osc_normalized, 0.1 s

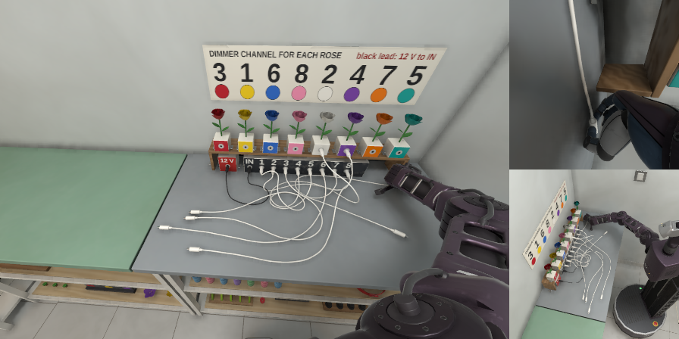R 338 -748 3, -44 -57 -69, 77 -63 4, 2, tips 14 28 90, 16 49 91, 6 37 55, -8 34 50, -18 33 45. Base. Camera 126 -36 544, 67 -29 -68, -39 -92 0

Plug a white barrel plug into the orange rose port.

[-0.008, 0.014, 0.056, -0.005, 0.003, 0.031, 1.00, 0.000, 0.000, 0.000, 0.000, 0.000, 0.000, 0.000, 0.000, 0.000, 0.000, 0.006, -0.006, 0.000, 0.000, 0.000, 0.000, 0.000, 0.000]
